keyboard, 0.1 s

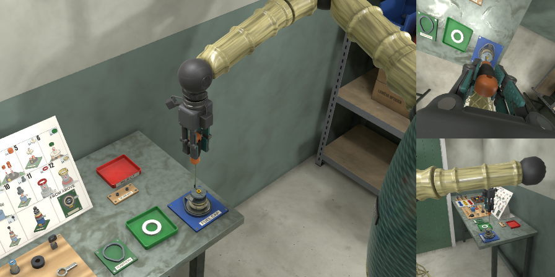R 4 944 1085, 3 100 0, 68 -2 74, 30. Camera 1201, 3 64 76, 100 -4 0

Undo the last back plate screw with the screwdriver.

> e11 x9
